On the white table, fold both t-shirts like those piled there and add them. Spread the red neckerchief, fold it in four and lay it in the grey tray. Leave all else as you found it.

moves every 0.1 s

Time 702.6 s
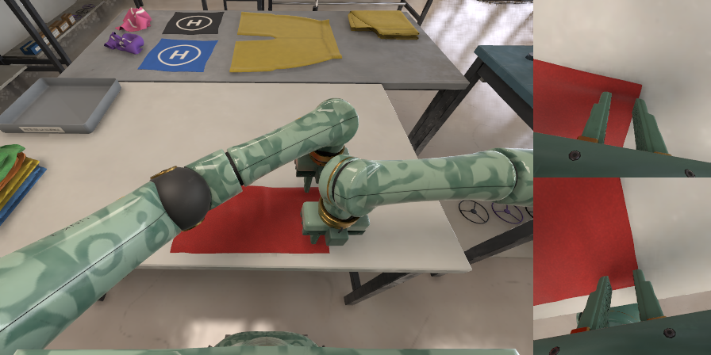C555 R529624293500600500600500501027e601560289 L529624327500600500600500501027e466573290 E500554

R498508499 L499508500
R499506499 L500506500
R500504499 L500504500
hold
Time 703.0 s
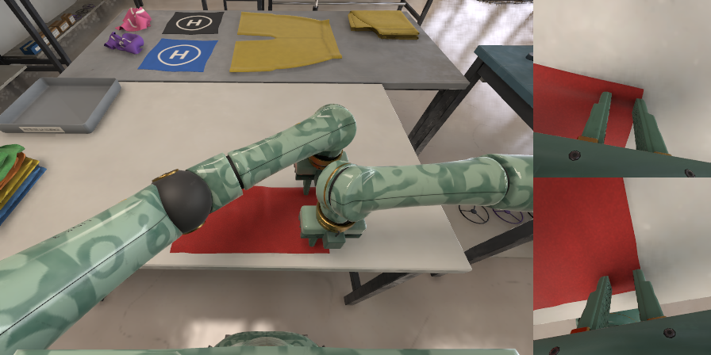C555 R529627293500600500600500501027e600562288 L529627327500600500600500501027e467574289 E500554

hold
hold
R500500499
R500501499 L500501500
R500503500 L500502500
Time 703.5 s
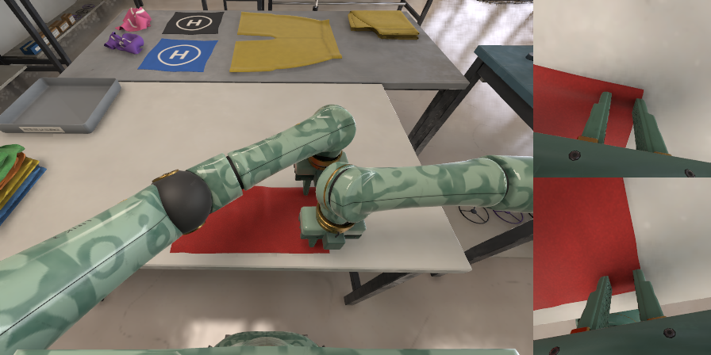C555 R529628293500600500600500501027e600563288 L529627327500600500600500501027e467574289 E500554

R499503500 L500502499
R499503500 L500502499
R500503500 L500502500
R500503500 L500503500
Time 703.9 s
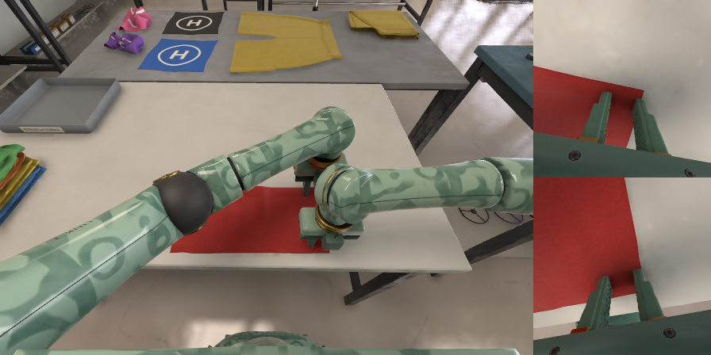C555 R528629293500600500600500501027e600563288 L529628327500600500600500501027e467574289 E500554

R500504500 L500503500
hold
R501503500 L500503500
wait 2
R500503500500500500494 L499503500500499500495
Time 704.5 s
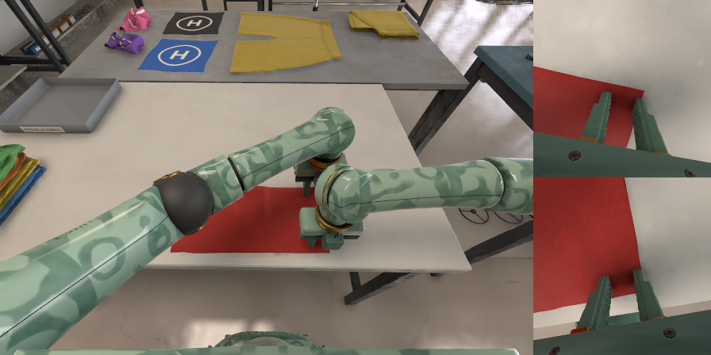C555 R528629293500600500600500501025e600563288 L529628327501600500600499501025e467574289 E500554

hold
L499503500500500500500
hold
R501502500500500500496 L499502500500500500495
hold
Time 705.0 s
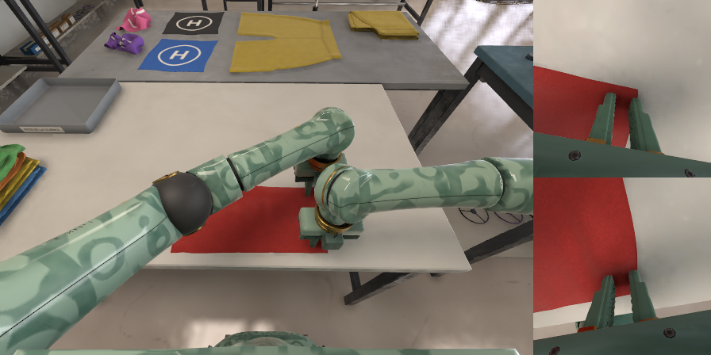C555 R528629293500600500600500501018e600563288 L529628327501600501600499502017e467574289 E500554

R500503500 L499503500
hold
R500502500500500500495 L499503500500500501495
hold
